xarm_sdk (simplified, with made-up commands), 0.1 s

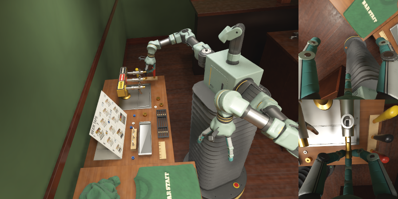R 286 -701 184, 19 -8 -98, -78 -62 -10, 12, tips 0 -15 146, 15 9 146, -8 5 144. L 334 357 451, 0 0 -100, 84 -54 0, 142, tips 0 82 147, 71 -41 147, -71 -41 147. Base. Camera 758 808 1204, -22 -73 -65, -93 35 -8
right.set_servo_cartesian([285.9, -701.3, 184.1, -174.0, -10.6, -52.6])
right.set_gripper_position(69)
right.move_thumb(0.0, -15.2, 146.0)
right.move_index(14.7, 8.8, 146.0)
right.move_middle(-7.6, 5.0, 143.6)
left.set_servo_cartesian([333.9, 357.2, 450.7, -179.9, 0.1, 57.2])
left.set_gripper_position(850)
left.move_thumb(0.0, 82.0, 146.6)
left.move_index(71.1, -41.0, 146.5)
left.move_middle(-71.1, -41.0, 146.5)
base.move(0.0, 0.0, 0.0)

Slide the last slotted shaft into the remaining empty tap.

right.set_servo_cartesian([292.8, -703.6, 184.3, -174.0, -10.7, -52.6])
right.set_gripper_position(0)
right.move_thumb(1.0, 1.9, 137.0)
right.move_index(-3.2, -10.3, 131.8)
right.move_middle(-2.1, 2.9, 140.6)
left.set_servo_cartesian([333.6, 357.3, 450.7, -179.8, 0.1, 57.2])
base.move(0.3, 0.0, 0.0)
